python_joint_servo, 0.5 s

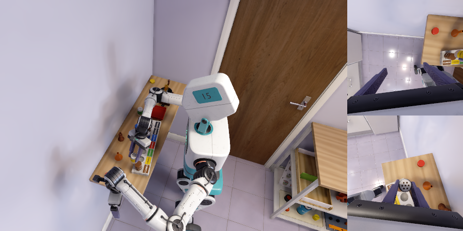R joints 90 11 -75 99 -98 87 32, 435 83 150, 20 29 -94, 82 -57 0, 41. L joints 117 62 -92 92 104 -111 33, 441 370 235, 0 0 -100, 0 -100 0, 128. Torso joints 383. Base. Camera 258 752 1335, -2 -65 -76, -99 -7 9
right.servo_j([1.577, 0.191, -1.310, 1.736, -1.716, 1.525, 0.561])
right.gripper.move(0.041)
left.servo_j([2.043, 1.078, -1.608, 1.609, 1.821, -1.937, 0.576])
left.gripper.move(0.128)
torso.move(0.383)
base.move(0.000, 0.000, 0.000)

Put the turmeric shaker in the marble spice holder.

right.servo_j([1.456, 0.406, -1.359, 1.997, -1.795, 1.473, 0.599])
right.gripper.move(0.033)
left.servo_j([2.043, 1.079, -1.608, 1.610, 1.820, -1.937, 0.576])
